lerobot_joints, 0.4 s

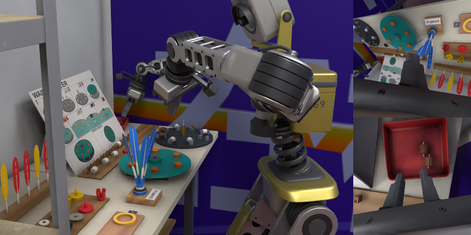R joints 65 82 -79 57 -77 53 -28, 437 -668 73, 42 -7 -91, -4 -100 6, 27. L joints 128 63 -105 132 -54 59 -164, 310 99 291, 6 -57 -82, 77 55 -33, 0. Torso joints 394. Base. Camera 416 1164 582, -10 -95 -28, -99 11 1
{"right_j1.pos": 65.4, "right_j2.pos": 82.2, "right_j3.pos": -79.2, "right_j4.pos": 57.4, "right_j5.pos": -77.0, "right_j6.pos": 53.0, "right_j7.pos": -27.8, "right_grip.pos": 25, "left_j1.pos": 128.3, "left_j2.pos": 62.6, "left_j3.pos": -105.1, "left_j4.pos": 132.4, "left_j5.pos": -53.7, "left_j6.pos": 59.3, "left_j7.pos": -163.9, "left_grip.pos": 0, "t1.pos": 394.4, "forward.pos": 0.0, "left.pos": 0.0, "turn_left.pos": 0.0}

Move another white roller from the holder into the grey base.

{"right_j1.pos": 66.0, "right_j2.pos": 87.8, "right_j3.pos": -78.0, "right_j4.pos": 84.7, "right_j5.pos": -91.2, "right_j6.pos": 62.4, "right_j7.pos": -27.5, "right_grip.pos": 28, "left_j1.pos": 128.3, "left_j2.pos": 62.6, "left_j3.pos": -105.1, "left_j4.pos": 132.4, "left_j5.pos": -53.8, "left_j6.pos": 59.3, "left_j7.pos": -163.8, "left_grip.pos": 0, "t1.pos": 394.4, "forward.pos": 0.0, "left.pos": 0.0, "turn_left.pos": 0.0}
